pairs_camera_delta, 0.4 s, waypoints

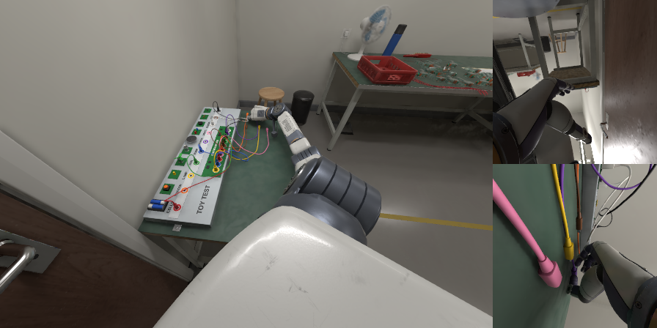R 58 -268 958, -1 -18 98, -100 -9 -3, 10, tips 16 29 106, 18 65 108, 6 43 74, -10 40 66, -21 39 60. L -194 672 332, -45 -88 -16, -29 31 -91, 96, tips 15 12 123, 21 -106 124, 4 -106 125, -13 -107 122, -28 -104 102. Base. Head -55 48. Camera 1290, 0 -67 -75

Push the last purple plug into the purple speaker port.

R: position x=+0 y=+1 z=+1 rotation rx=-0.1 ry=+0.0 rz=-0.1 grip=-8 thumb thumb_x=+1 thumb_y=+4 thumb_z=+1 index index_x=+0 index_y=-7 index_z=+0 middle middle_x=+0 middle_y=+0 middle_z=+0 ring ring_x=+0 ring_y=+0 ring_z=+0 little little_x=+0 little_y=+0 little_z=+0 | L: position x=+0 y=+0 z=+0 | head pan=+0.2 tilt=+0.0
